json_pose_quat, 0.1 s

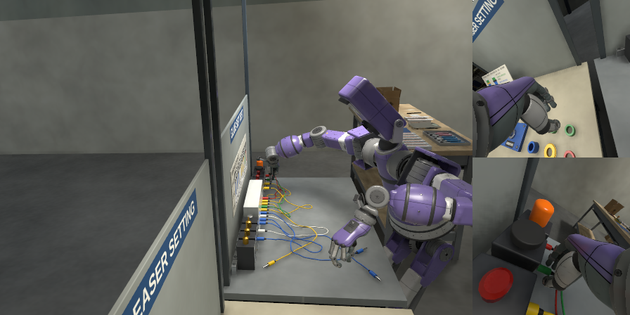R 327 -746 58, 5 -2 -100, -48 -88 -1, 22, tips 15 28 125, 23 65 125, 6 65 125, -10 40 66. L 461 351 224, 0 0 -100, -98 -18 0, 26, tips 15 -26 124, 23 -67 126, 6 -68 125, -10 -40 66. Base. Camera 973 1218 899, -20 -93 -32, -97 23 -5
{"right": {"position": [0.327, -0.746, 0.058], "rotation": [0.003, 0.969, -0.245, 0.026], "gripper": 0.022, "thumb": [0.015, 0.028, 0.125], "index": [0.023, 0.065, 0.125], "middle": [0.006, 0.065, 0.125], "ring": [-0.010, 0.040, 0.066]}, "left": {"position": [0.461, 0.351, 0.224], "rotation": [0.001, 0.767, -0.642, 0.000], "gripper": 0.026, "thumb": [0.015, -0.026, 0.124], "index": [0.023, -0.067, 0.126], "middle": [0.006, -0.068, 0.125], "ring": [-0.010, -0.040, 0.066]}, "base": [0.000, 0.000, 0.000]}

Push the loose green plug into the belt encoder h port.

{"right": {"rotation": [0.002, 0.969, -0.246, 0.025], "gripper": 0.013, "thumb": [0.015, 0.034, 0.125], "index": [0.023, 0.061, 0.125], "middle": [0.006, 0.061, 0.125], "ring": [-0.010, 0.040, 0.065]}, "left": {"position": [0.461, 0.350, 0.224], "gripper": 0.025, "index": [0.024, -0.067, 0.126]}}
